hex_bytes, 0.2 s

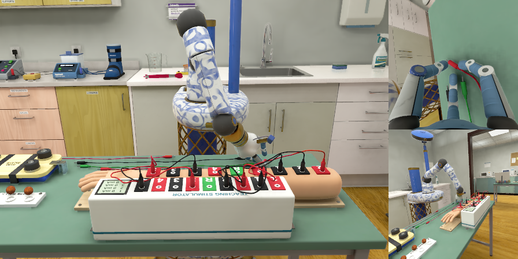R 232 469 982, 58 68 45, -54 73 -42, 24, tips 0 -20 147, 17 10 147, -18 10 147. Base. Camera 1297, -1 34 94, 100 2 0

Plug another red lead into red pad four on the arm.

7FF82E835800800800D46800800800800800800800800800800800800
